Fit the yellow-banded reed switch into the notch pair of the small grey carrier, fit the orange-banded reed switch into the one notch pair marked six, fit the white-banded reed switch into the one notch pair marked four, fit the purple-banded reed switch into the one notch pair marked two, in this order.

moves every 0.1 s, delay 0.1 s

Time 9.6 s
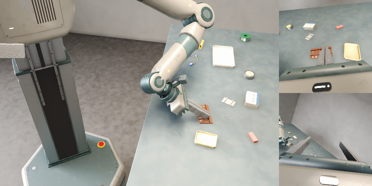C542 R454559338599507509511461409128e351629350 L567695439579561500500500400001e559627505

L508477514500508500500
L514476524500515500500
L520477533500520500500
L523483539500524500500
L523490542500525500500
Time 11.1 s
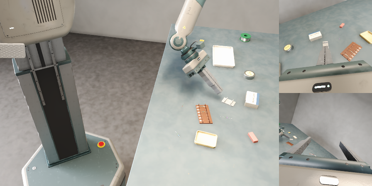C542 R454559339599507509511461409128e351629350 L585691467565561454442500418001e565577535

hold
hold
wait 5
L504499496
L511499491
L520499485
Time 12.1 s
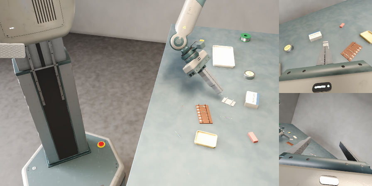C542 R454559339599507509511461409128e351629350 L585691467565561454442501419001e565577535

L525500482
L523502482
L518505486
L510507492
L505507496499500500500
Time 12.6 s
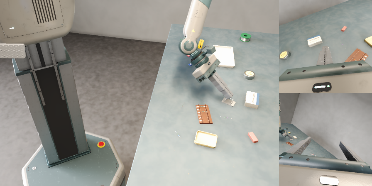C542 R454559338599507509511461409128e351629350 L594692460565561454442501418001e565578534

hold
L499502500
hold
hold
hold
hold
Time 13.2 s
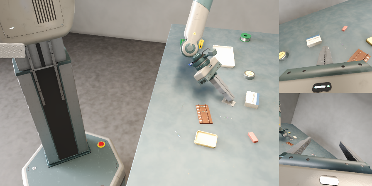C542 R454559338599507509511461409128e351629350 L595694460565561454442500419001e565581533

hold
hold
L499500501
L499502501
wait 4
L499500500
L499501500
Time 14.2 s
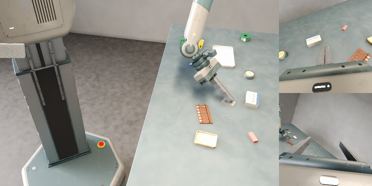C542 R454559338599507509511461409128e351629350 L595695460565561454442500419001e565581533

hold
L499500501500500500513
hold
hold
hold
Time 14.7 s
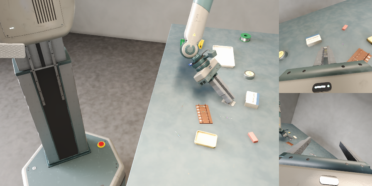C542 R454559338599507509511461409128e351629350 L595696460565561454442500419014e565582533

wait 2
L498491500
L496483499500499500500
L488477495500494500500
L478476490500488500500
L468478486500482500500
